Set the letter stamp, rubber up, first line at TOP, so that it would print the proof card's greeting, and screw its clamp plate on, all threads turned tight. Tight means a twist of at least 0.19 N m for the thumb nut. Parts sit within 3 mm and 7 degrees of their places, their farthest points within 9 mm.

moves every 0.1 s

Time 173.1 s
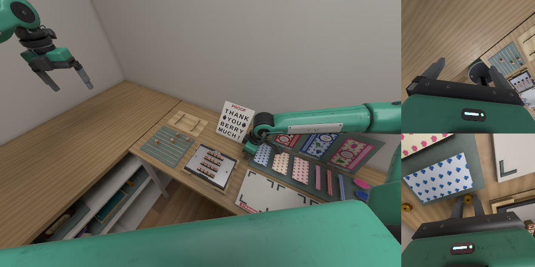C549 R558642336500600500438500422023e639552307 L381569366500600499599500512110e356529278

hold
hold
R500494499
R500487499500500500490
R500477498500498500500
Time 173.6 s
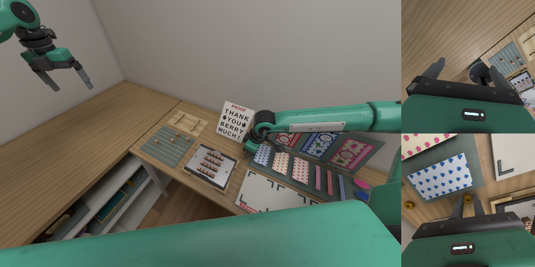C549 R558639336500600500438500421023e640551306 L381569366500600499599500512110e356529278

R497469495500495500500e501486497
R487467488500492500500e494484504
R476471480500489500500e488486512
R467482473500487500500e480490521
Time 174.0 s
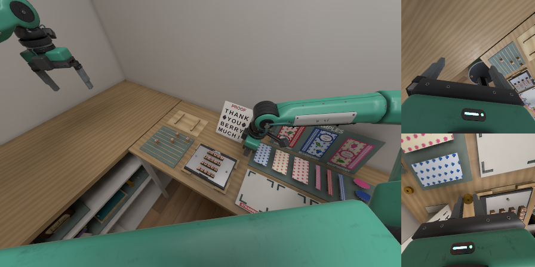C549 R552627332500600500447500415023e638545307 L381569366500600499599500512110e355529278

R463493470500487500500e473493528
R462499469500487500500e466496532
R463501470500488500500e464497532
R469503474499490500500e467500527
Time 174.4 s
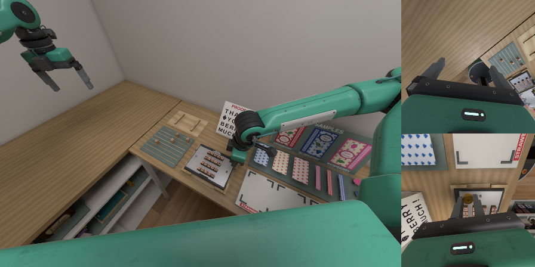C549 R534625317501600500467501406023e625542320 L381569366500600499599500512110e356529278

R476505479499492501500e472503520
R485508486500495501500
R493511493500497500500
R498509497
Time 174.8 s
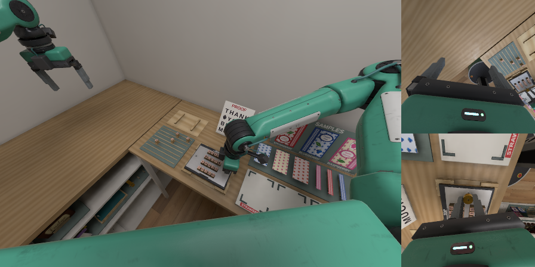C549 R528629312501600499473500404023e616544327 L381569366500600499599500512110e356529278

R500506499
R500503499
R501501499
R501500499
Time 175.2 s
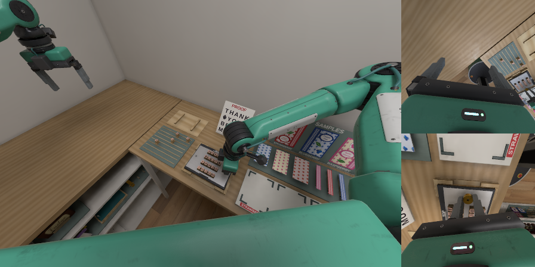C549 R528630312500600500473500404023e615545328 L381569366500600499599500512110e356529278

hold
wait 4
R501501500
R501503500
R501503499
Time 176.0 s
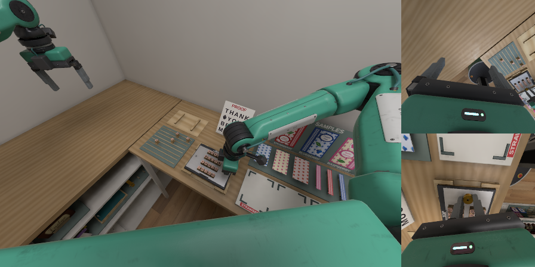C549 R528631313500600500473500404023e615545328 L381569366500600499599500512110e356529278

R501503499
R501505499
R501506499
R501507499
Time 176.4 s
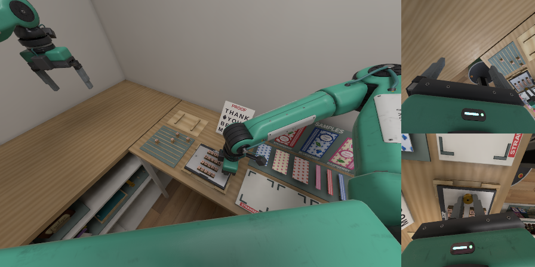C549 R528632313500600500473500404023e615546328 L381569366500600499599500512110e356529279

hold
hold
hold
R501501499
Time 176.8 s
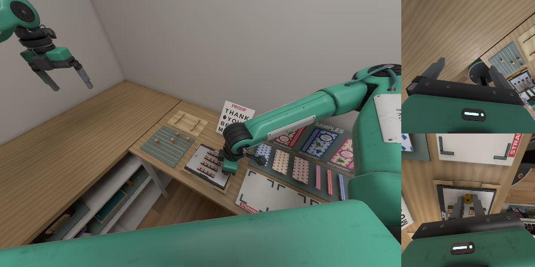C549 R528632313501600500473500404023e615546328 L381569367500600499599500512110e356529279

R501497499
R501495499
R501496498
hold
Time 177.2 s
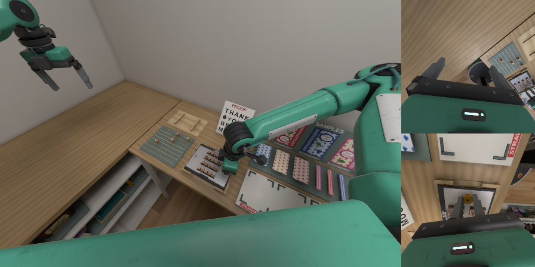C549 R528631312500600500473500404023e615545328 L381569366500600499599500512110e356529278

hold
hold
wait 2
R501500499
R501501500
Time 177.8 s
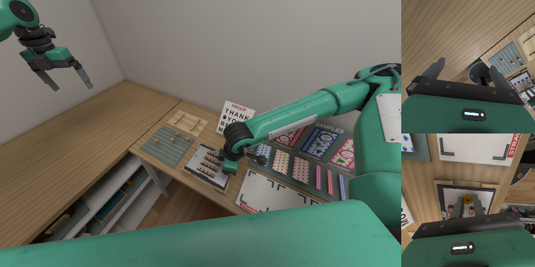C549 R529631313500600500473500404023e615546328 L381569366500600499599500512110e356529278

R501503500
R501503499
R501504499
R501506499
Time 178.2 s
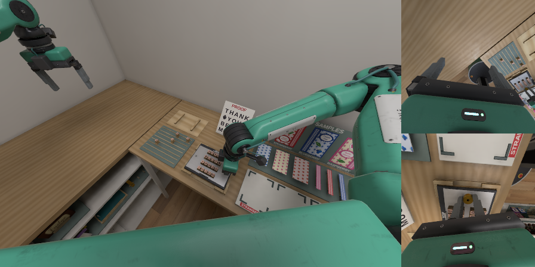C549 R529632313500600500473500404023e615546328 L381569366500600499599500512110e356529278

R501507499
hold
hold
hold
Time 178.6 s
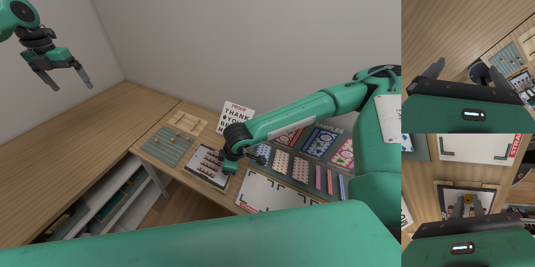C549 R529632313501600500473500404023e615546328 L381569367500600499599500512110e356529279

R501501499
R501496499
R501495499
hold
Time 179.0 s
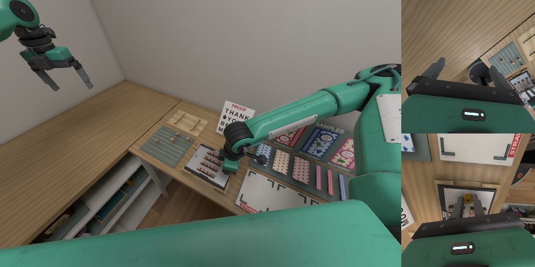C549 R529631313500600499473500404023e615546327 L381569366500600499599500512110e356529278

hold
hold
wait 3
R501500499
R501501499
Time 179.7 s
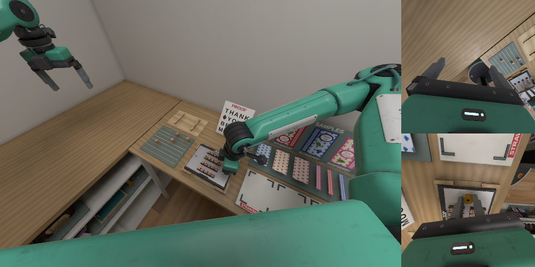C549 R529631313500600500473500404023e615546328 L381569366500600499599500512110e356529278

R501503499
R500503499
R500504499
R501505499
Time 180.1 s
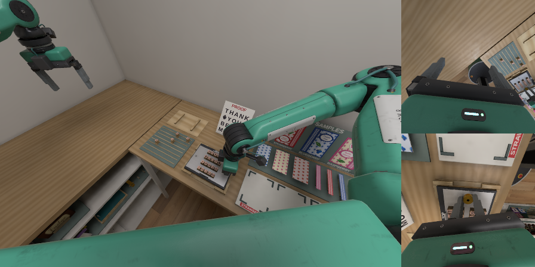C549 R529633313501600499473500404023e615547328 L381569366500600499599500512110e356529278

R501505499
R500502499
hold
hold
R500501500501522501500e500501500
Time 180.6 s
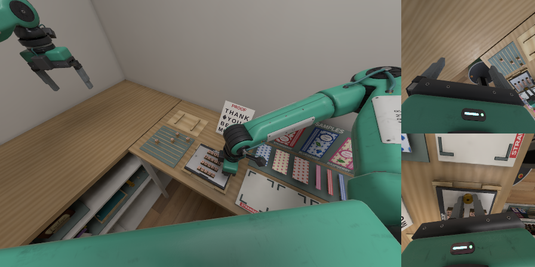C549 R529633313501600500473500404023e615548328 L381569366500600499599500512110e356529278

R500501500501544501500
R500501500500552501500
R500501499500553501500
R500501499501553501500e503508499
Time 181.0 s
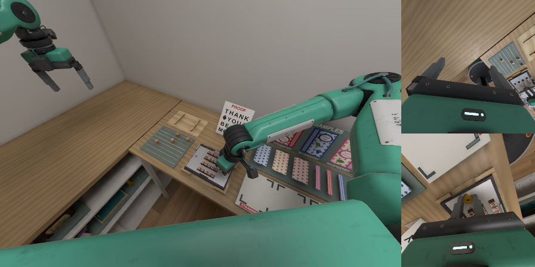C549 R529634313500600499423500436023e616551328 L381570366500600499599500512110e356530278

R500501499501554501500
R500501499500554501500
R500501499500553501500
R500501499500553501500e502510499
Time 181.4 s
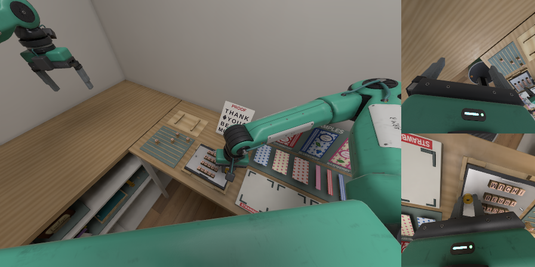C549 R529634313501600500402501520023e617555327 L381569366500600499599500512110e356529278

R499501499500553501500
R499501499501553501500
R499501499501554501500e503509499
R499501499501554501500
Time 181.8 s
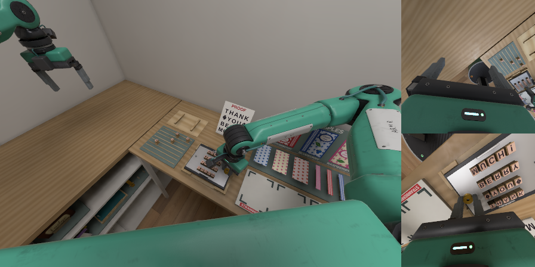C549 R529633313501600499446501584023e618558326 L381569366500600499599500512110e356529278

R499501499501553501500
R499501500501553501500
R499501500501553501500e502509498
R499501500501554501500
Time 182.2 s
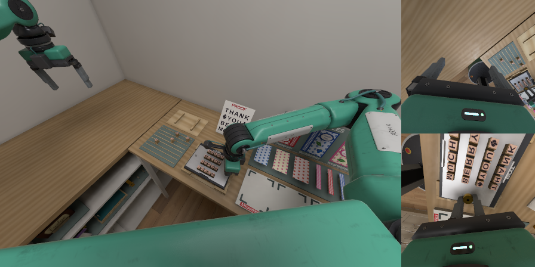C549 R529633313501600499521501598023e619562326 L381568366500600499599500512110e356529278

R499501500501554501500
R499501500502553501500e502510498
R499501500502553501500
R499501500501554501500
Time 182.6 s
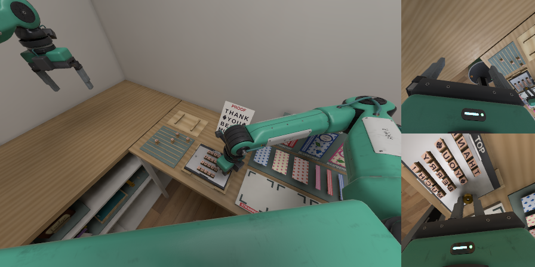C549 R529634312500600499585500553023e620567324 L381569366500600499599500512110e356529279

R499501501501554501500e500510498
R499501501501553500500
R500501501501553501500
R500501501501554501500e501510497
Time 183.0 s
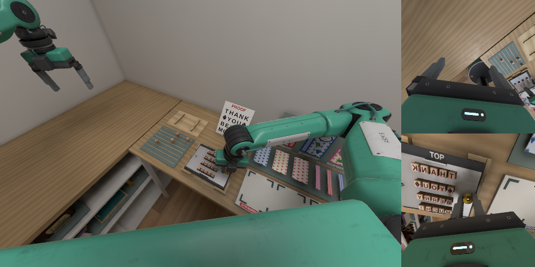C549 R529634313500600500597500477023e621571323 L381569366500600499599500512110e356529279

R500501500501554500500
R500501500501553501500
R500501500500549501500e500510497
R500501500500532501500
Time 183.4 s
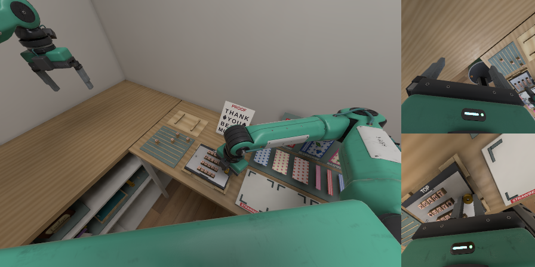C549 R529634312500600499554499416023e621575322 L381569366500600499599500512110e356529278

hold
hold
hold
R501499499500500500500
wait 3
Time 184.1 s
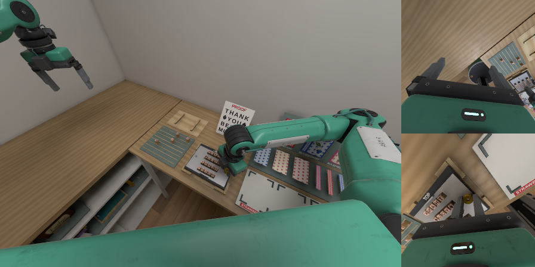C549 R529634312500600499545499411023e621575322 L381569366500600499599500512110e356529278

R500500500500478500510
R500501500500455500509
R501500499500446500500e499491502
R501499499500445500500
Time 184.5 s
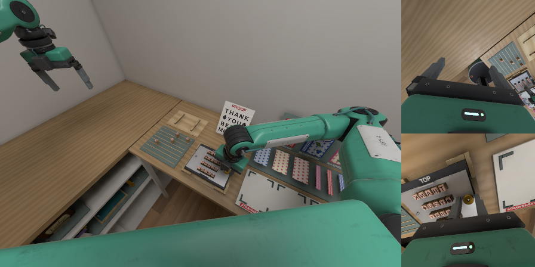C549 R529634313500600499584500446032e621573323 L381569366500600499599500512110e356529278

R501499499501445500500e499487503
R500500499500445500500
R500499499500445500500
R501499499500446500500e499489502
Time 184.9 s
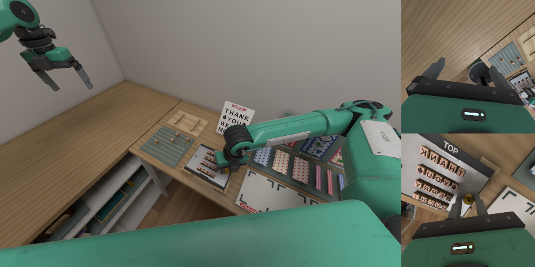C549 R529634313500600500597500525032e620569324 L381569366500600499599500512110e356529278

R501499499500446500500
R501499499500445500500
R500499499500445500500
R501499499501446500500e497490502
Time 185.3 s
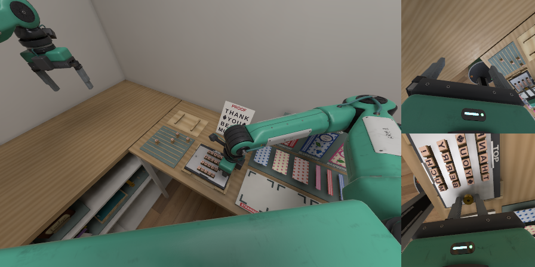C549 R529634312500600499547501588032e620565325 L381569366500600499599500512110e356529278

R501500499501446500500
R501499499500445499500
R500499500500445499500e498490503
R500499500500446500500
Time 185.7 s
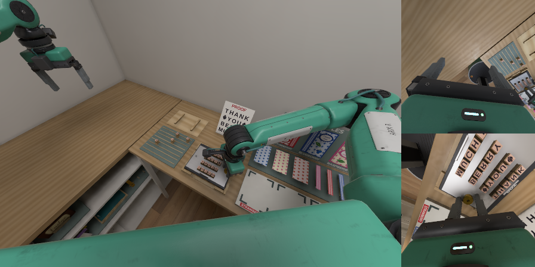C549 R529634313500600500468500595032e619561326 L381569366500600499599500512110e356529278

R501499499500446500500e497488502
R501500498500445499500
R500499499500445499500
R500499500500445500500e499492501
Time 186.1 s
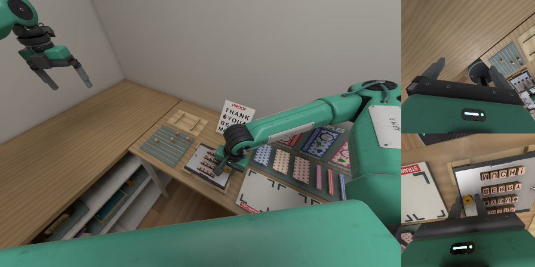C549 R529633313500600500409500541032e618555327 L381568366500600499599500512110e356529278

R501499499500446500500
R501499499500446499500e498491502
R501500499500445499500e496490502
R501499499500445500500
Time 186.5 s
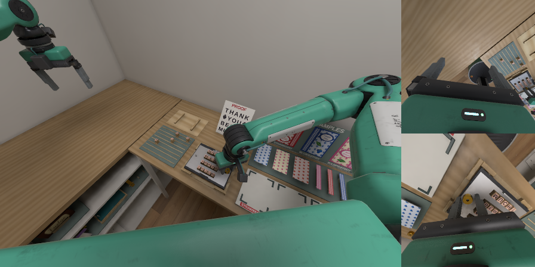C549 R529633313500600500408500461032e617551327 L381568366500600499599500512110e356529278

R501499499500445500500e497489501
R501499499500446499500
R500499499500446499500
R500500499500449500500
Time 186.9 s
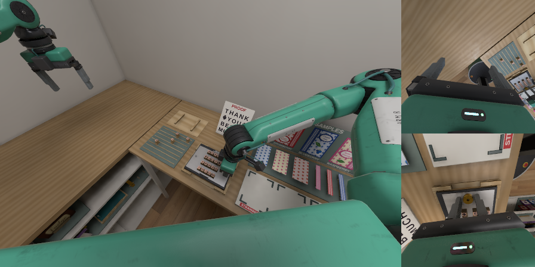C549 R529634313500600500456500410032e615548328 L381569366500600499599500512110e356529278

R501500499500468500500
hold
R501499499500498500500
hold
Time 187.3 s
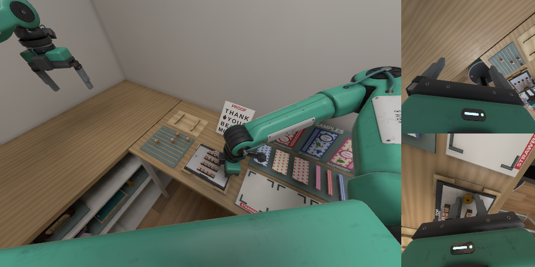C549 R529634312500600500494500400032e615548328 L381569366500600499599500512110e356529278

hold
R500499499500523500484e501502500
R500499499500546500500
R501499499500554500500e503508499
